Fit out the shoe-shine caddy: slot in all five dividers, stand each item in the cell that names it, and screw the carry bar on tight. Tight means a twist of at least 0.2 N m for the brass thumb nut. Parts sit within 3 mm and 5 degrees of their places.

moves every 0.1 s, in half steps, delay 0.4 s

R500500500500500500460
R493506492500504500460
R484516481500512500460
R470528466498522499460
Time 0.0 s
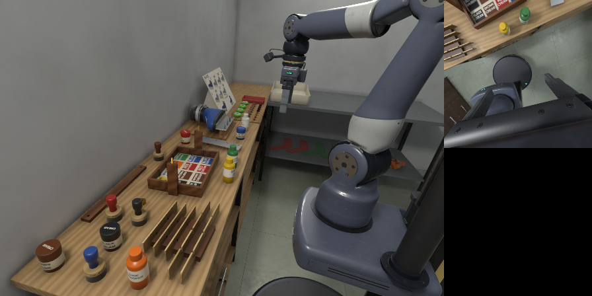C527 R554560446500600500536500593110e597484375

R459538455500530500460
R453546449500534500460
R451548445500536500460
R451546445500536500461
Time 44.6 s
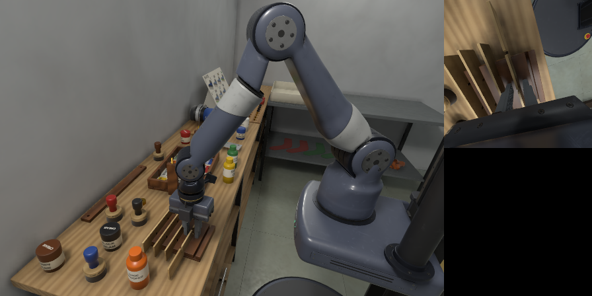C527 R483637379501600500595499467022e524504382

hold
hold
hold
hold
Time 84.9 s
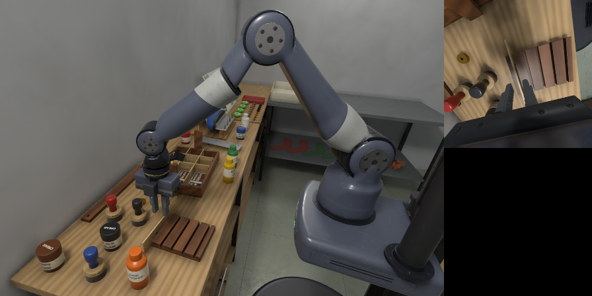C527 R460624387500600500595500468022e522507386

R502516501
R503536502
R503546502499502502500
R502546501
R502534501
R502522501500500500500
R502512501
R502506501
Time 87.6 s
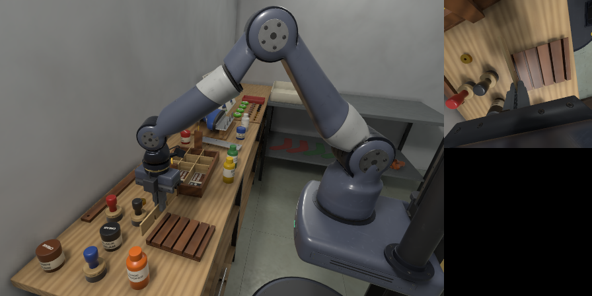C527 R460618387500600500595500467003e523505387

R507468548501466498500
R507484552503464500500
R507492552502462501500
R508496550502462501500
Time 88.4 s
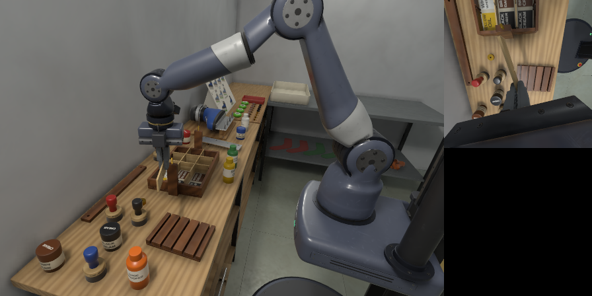C527 R462595402500600502600500506003e535495392

R508496550502464501500
R507498552502464501500
R506496549502464501500
R506496549502464501500
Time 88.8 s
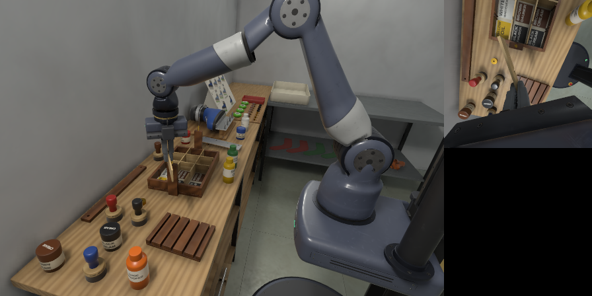C527 R463594413499600503595500533003e536494396

R506498549502464501500
R506498549502464501500
R506496549503462502500
R507496552503462502500
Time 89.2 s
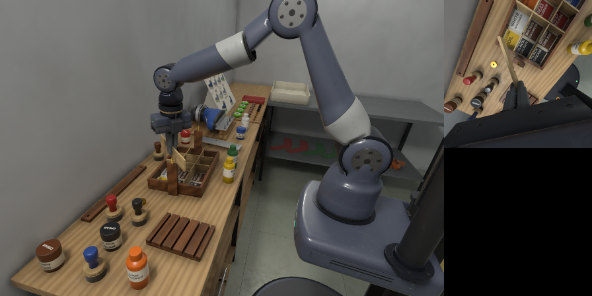C527 R464594424497600504582500557003e537495401

R505498551502464501500
R506500549502464501500
R506500549502464501500
R506508549500462503500
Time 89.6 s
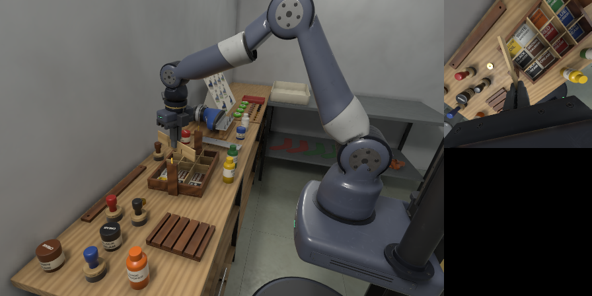C527 R465594435495600504563500578003e538495405

R506524546500464503500
R506554536500472503500
R505582524502482501500
R505594511
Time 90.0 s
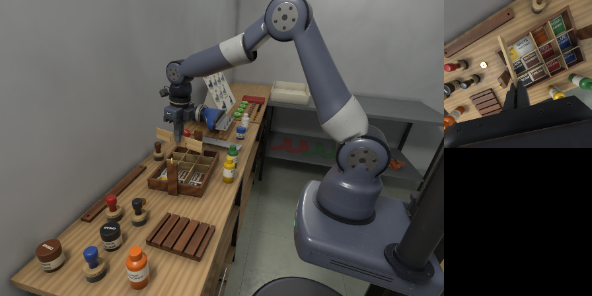C527 R465594446493600503540500592003e538496410

R503584502500498500500
R501558498
R501536498
R503518500
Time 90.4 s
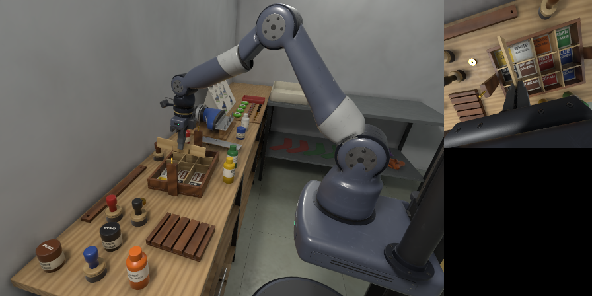C527 R466608453491600502522500598003e534502416

R503508500
hold
hold
hold
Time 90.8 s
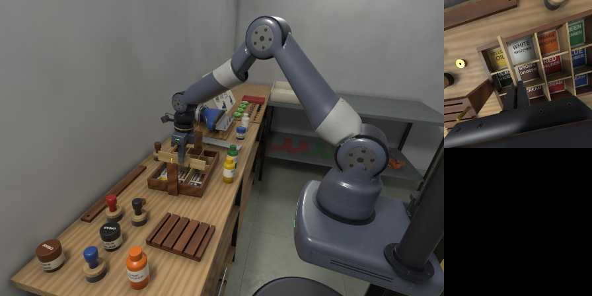C527 R466620453491600502522500598003e529508419

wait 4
R500502500
R500506500
R501510498
R500510497
R500510497500498500500
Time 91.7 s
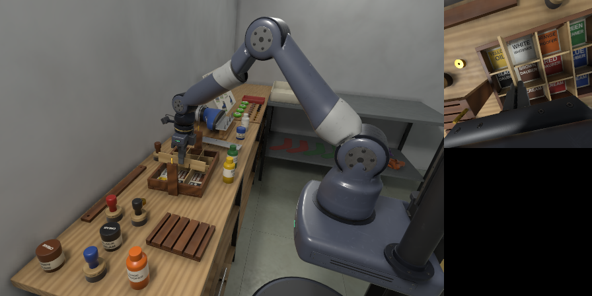C527 R466620453491600502522500598003e529508420

R501508498
R503508500
R503510500
R503510500
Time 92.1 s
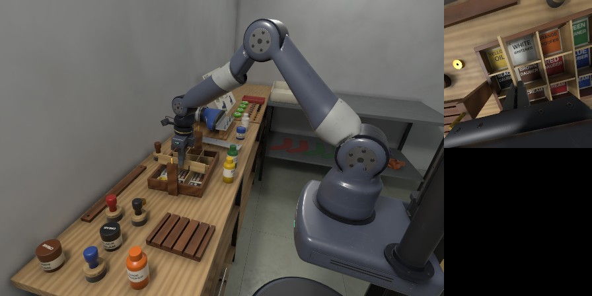C527 R466623453491600502522500598003e528510420

R503508500
R506506499
R506506499500500497500
R503508500498500493500
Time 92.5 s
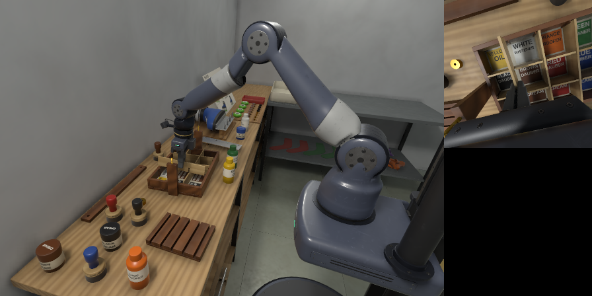C527 R466625452491600502521500598003e527511420

R500508500499500492500
R500508500499500492500
R500508500499500492500
R500510500498500493500
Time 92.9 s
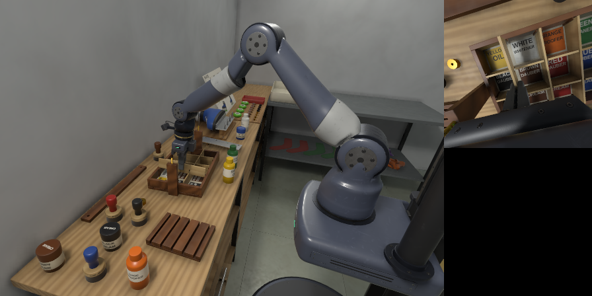C527 R466627452492600502521500598003e526512421

R500510500
R503510500
R503510500
R500510500
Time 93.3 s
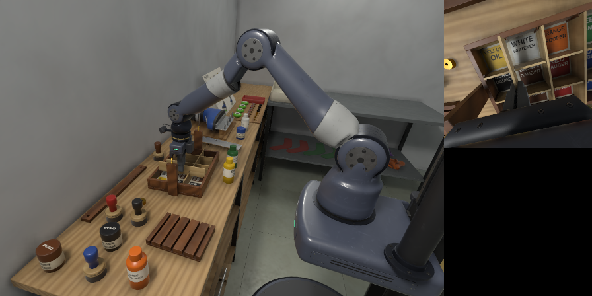C527 R466629452499600500521500598003e524515421

R500510500
R501508498
R503510500
R503512500
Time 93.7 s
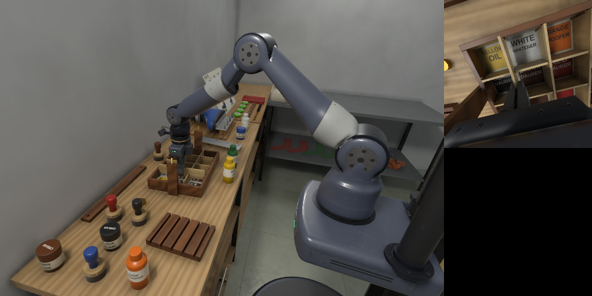C527 R466632453500600500521500598003e522517422

R503510500
R500506500
hold
hold
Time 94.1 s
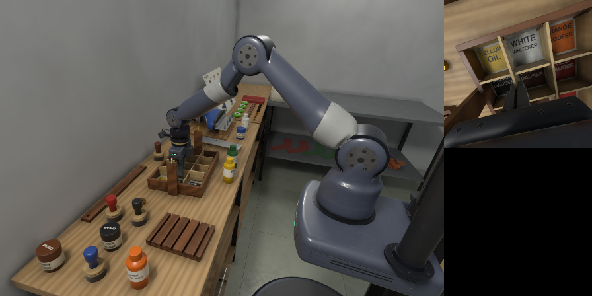C527 R466634453500600500521500598003e522519422

hold
R502498501500500500500
hold
hold
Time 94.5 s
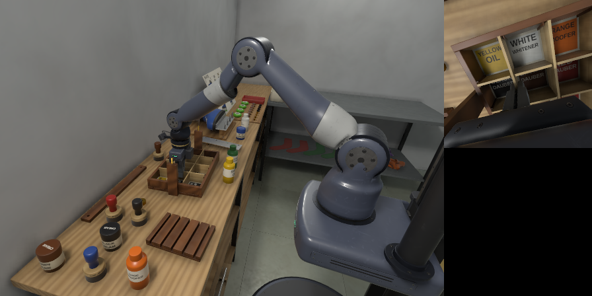C527 R466636453499600500521500598003e521520423

hold
R501498498500500500515
hold
hold
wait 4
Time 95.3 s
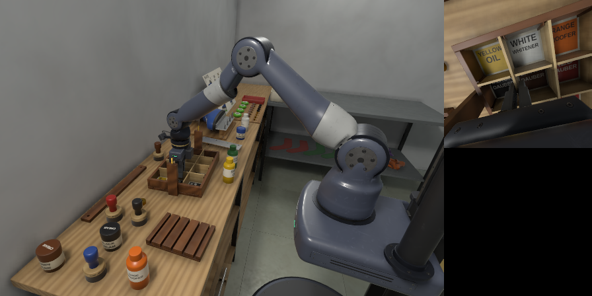C527 R465635452499600500521500598012e521520423

R502482501
R503464500501500498500
R503446500
R503440500
R502446501
R502464501
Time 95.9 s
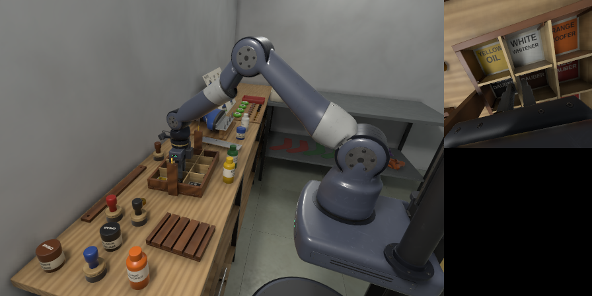C527 R465634453500600500521500598018e521519423

R503484500
hold
hold
hold
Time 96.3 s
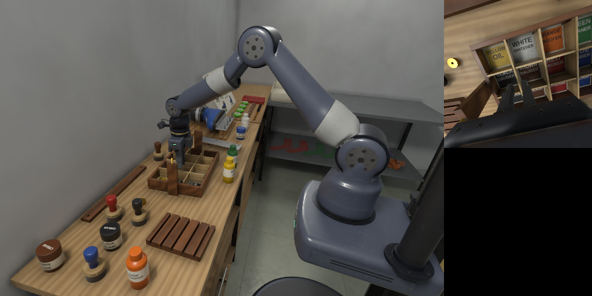C527 R466623453500600500521500598018e525513420

hold
B501500500
B510501500
R500498500 B524502500
B535503499
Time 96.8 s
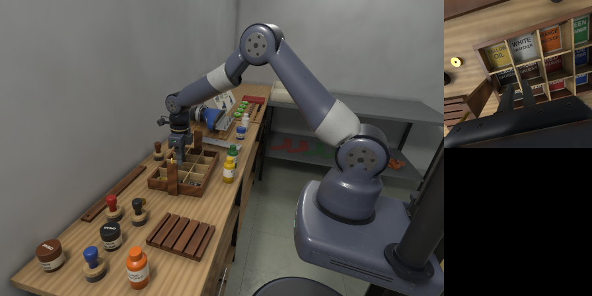C527 R466621453500600500521500598018e526512420

R497502500 B536503499
B525502499
hold
hold
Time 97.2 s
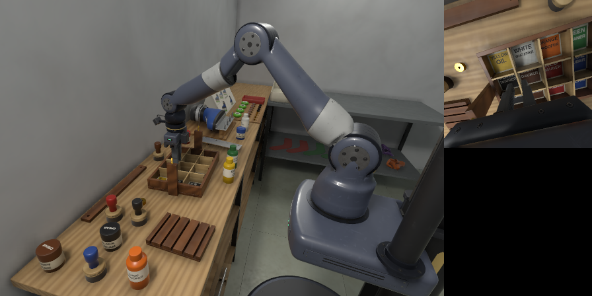C527 R460620454500600500521500598018e521512421

hold
hold
hold
hold
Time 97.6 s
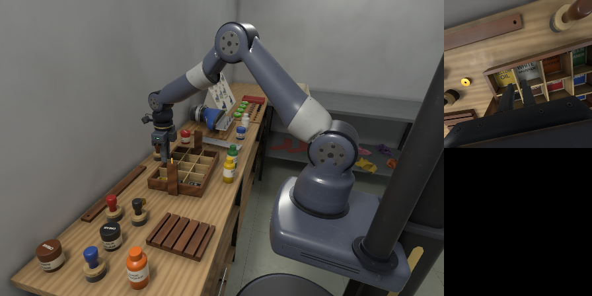C527 R451621457500600500522500598018e511512424

hold
R497488480
R491480459500500500540
R485480429500502500540
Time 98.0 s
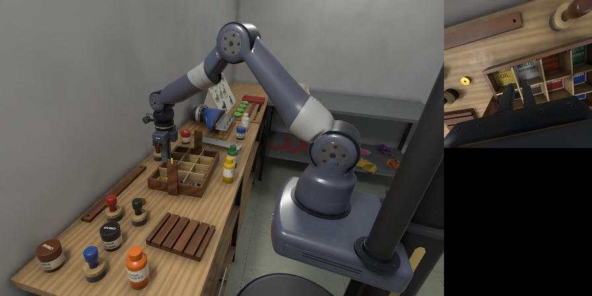C527 R451621457500600500522500598018e511512424

R478486407500502500540
R476492398499500502536
R477496396499500502500
R477496396500502500500
R477498396500502500500
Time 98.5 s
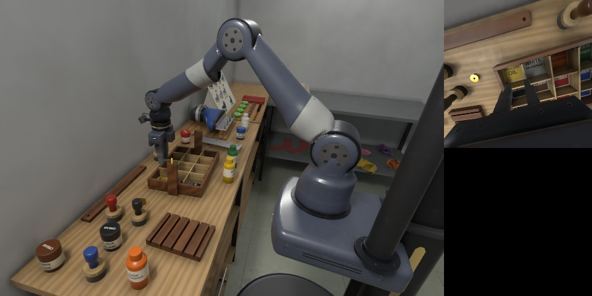C527 R449618449500600500522500597032e511509420

R475498395
R475498395
R476498398500502500500
R476498398
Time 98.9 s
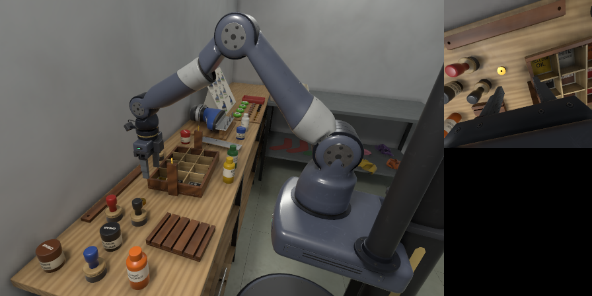C527 R443617426500600500523500597068e509507408

R477498396499502502500
R476500398
R478504407
R482508420
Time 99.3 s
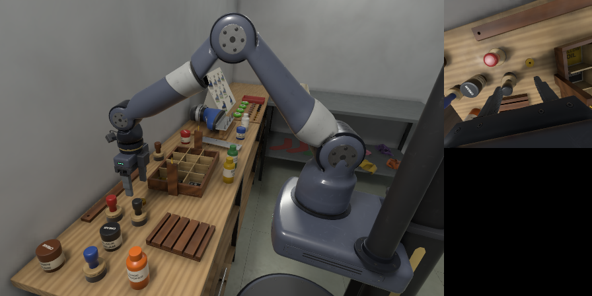C527 R437617403500600501524499597068e506508397

R489510445
R494510468
R498510486500502500500
R500506497
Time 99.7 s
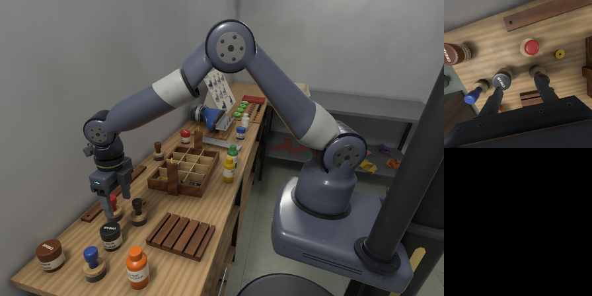C527 R432617381500600500525500597068e503512386

hold
hold
hold
hold
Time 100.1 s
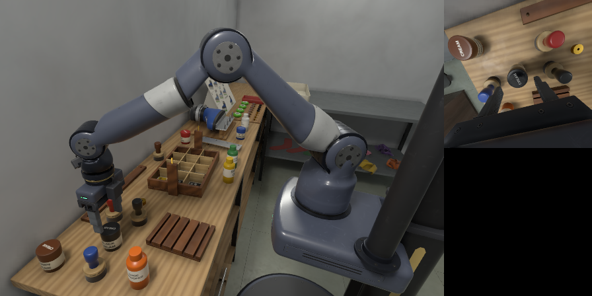C527 R430620373500600501525500597068e501515381

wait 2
R502514501
R498530503497498500500
R498538503
R500536503500500500500
R502530501
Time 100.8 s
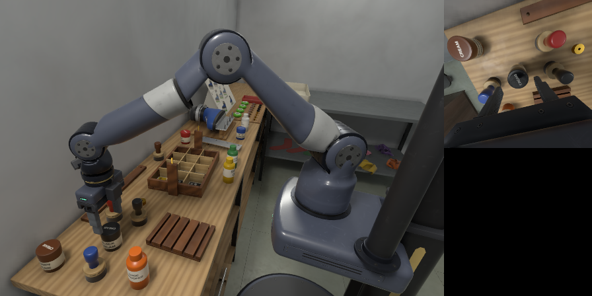C527 R430621373500600500526500597068e501516381

R502518501
R502508501
R502504501
hold
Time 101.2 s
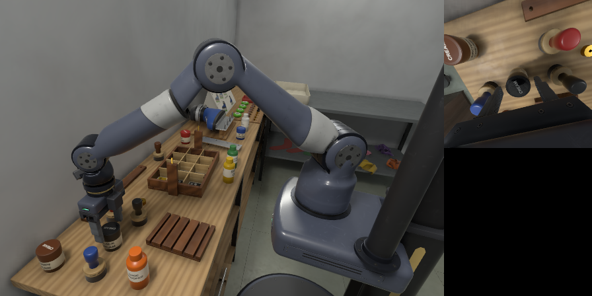C527 R429629373500600500525500597068e498520381

hold
R503496502500500500460
R503496502500500500460
R502498501499500502460
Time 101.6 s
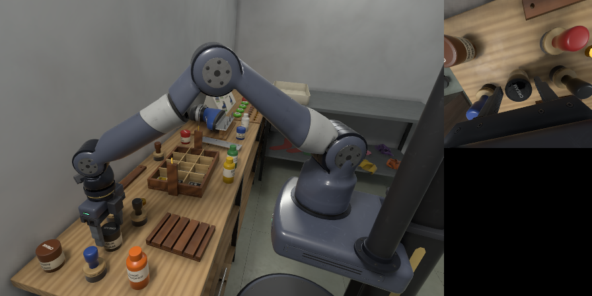C527 R429632373500600500525500597068e496522381

R502498501499500502460
R502498501500500500460
R502498501500500500490
R502498501500500500490
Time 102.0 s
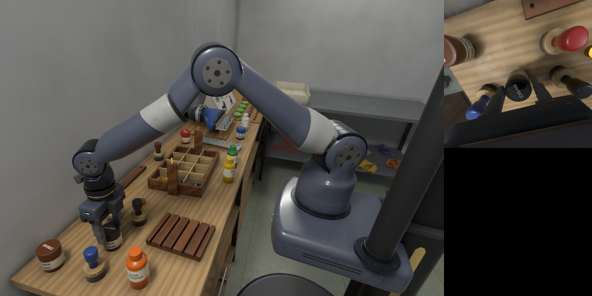C527 R429631373500600500525500597052e496522381

R502498501500500500490
hold
hold
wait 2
R503474500
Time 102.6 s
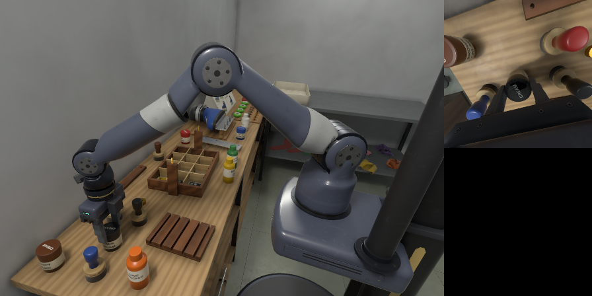C527 R429631373500600500525500597049e496522381

R503444502
R510416510
R516402522
R533408544
R550426564
R561442576
R563450583
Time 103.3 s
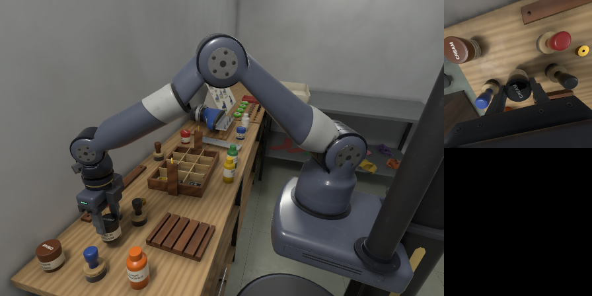C527 R429621374500600500525500597049e500516382

R565460584
R566464586
R568464587
R567464588
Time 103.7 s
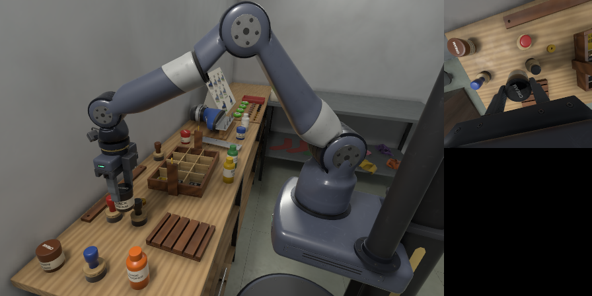C527 R438605386500600500525500597049e511502388

R567466588
R565466587
R566468586
R567472588
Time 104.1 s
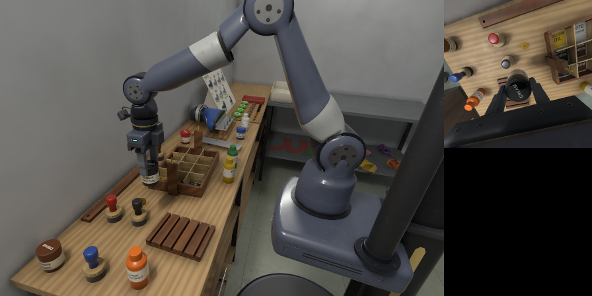C527 R452597404500600500525500597049e524492396

R568486590
R563508583500500500500
R541550555
R521588525
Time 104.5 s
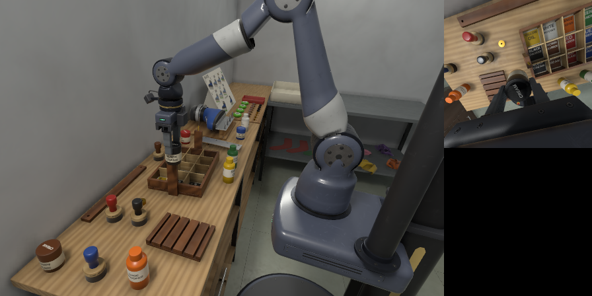C527 R466590423500600500525500597049e535486402

R507600508
R502590501
R501566498
R501542498
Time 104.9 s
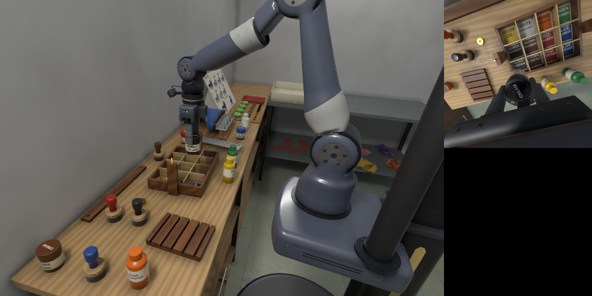C527 R479592440499600499525501597049e540485408

R503522500
R503510500
hold
R500498500
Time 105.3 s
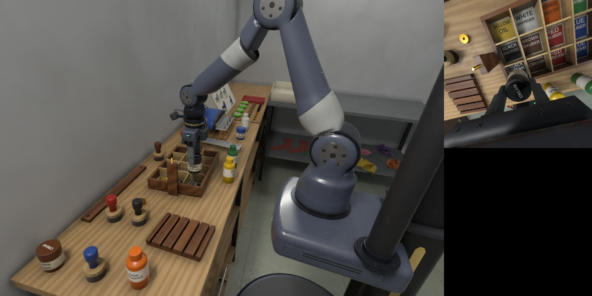C527 R479612441500600500525500597049e531491414

hold
hold
hold
hold
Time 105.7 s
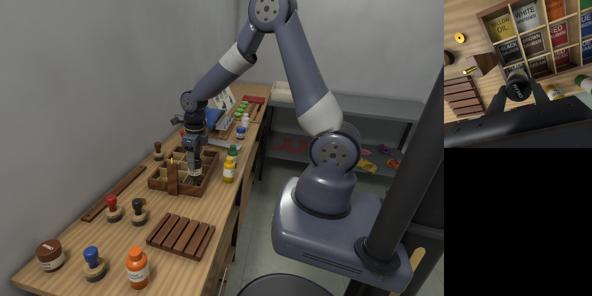C527 R480615441500600500525500597049e529493415

hold
R501518498
R501540498
R501550498
R503546500
R503536500
R503524500
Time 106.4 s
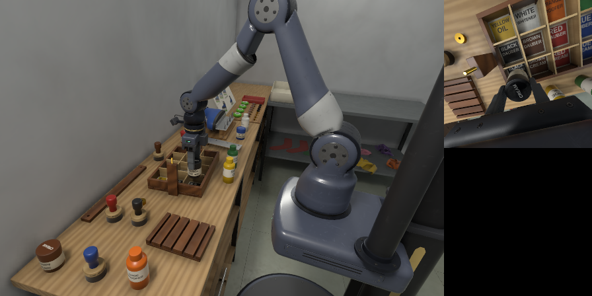C527 R479617441500600500525500597049e528493415

R502514501
R502508501
hold
hold
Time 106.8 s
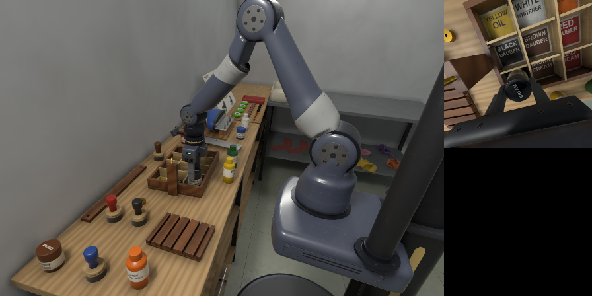C527 R479627441500600500525500597049e522499418

R500500500500500500512
hold
hold
hold
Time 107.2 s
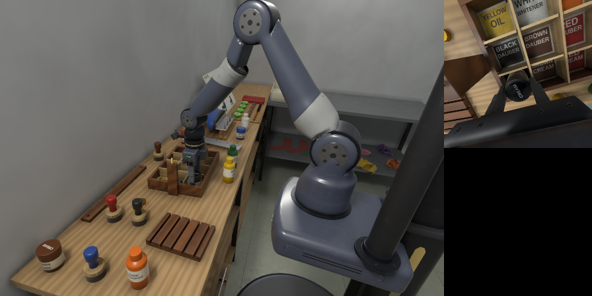C527 R479629441500600500525500597049e521500419

R503498500
hold
hold
hold
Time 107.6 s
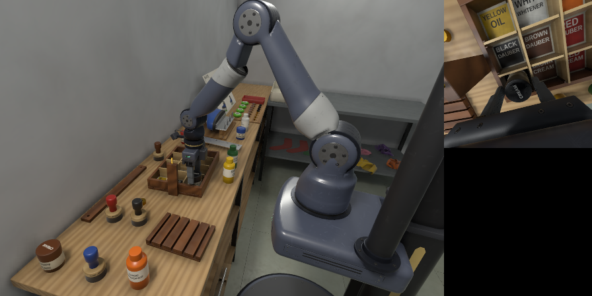C527 R479629441500600500525500597061e521500419

R500474500
R500446500
R503418500
R500402497500500500486
R479404485
R456418468
R434446452
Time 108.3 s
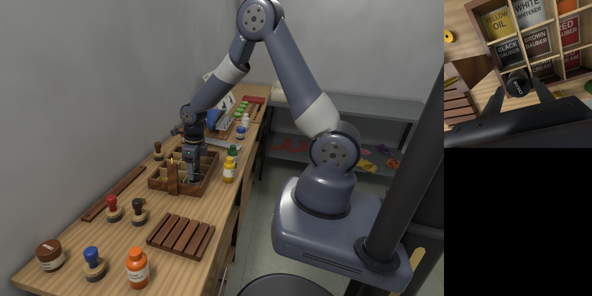C527 R479624441500600500525500597061e524497417

R418470443
R412488438
R410496437500500500500
R410500437
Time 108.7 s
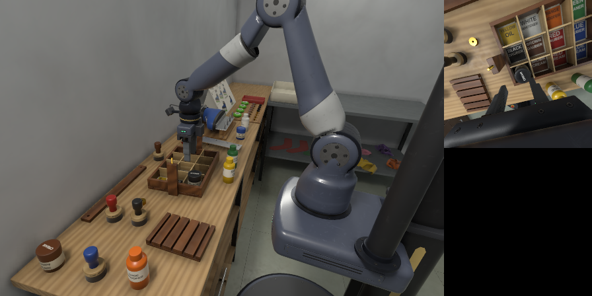C527 R474604437500600500525500597047e532489410

R410502437
R410504437
R413506436
R414514437
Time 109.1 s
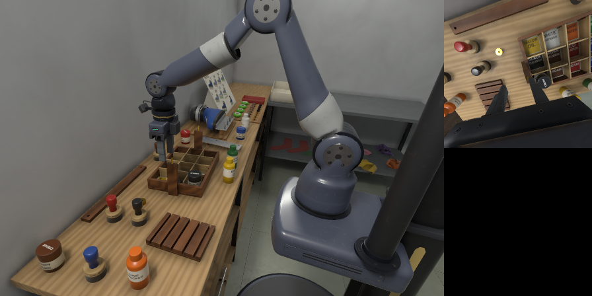C527 R456600424500600500525500597047e523494405

R416526441
R434546454
R458558469
R481552486
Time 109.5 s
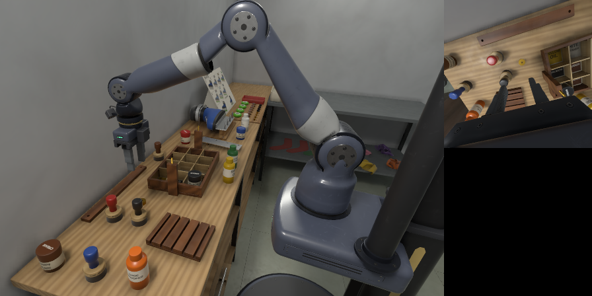C527 R436601410501600500525500597047e511504399

R495534496
R502518501
R503510502
hold
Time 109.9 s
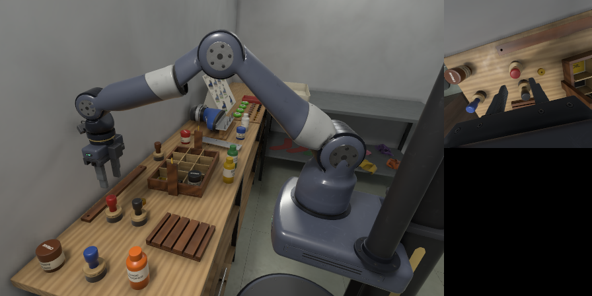C527 R421610400501600500525500597047e499518395

R503500502500502500500
hold
R503498500
hold
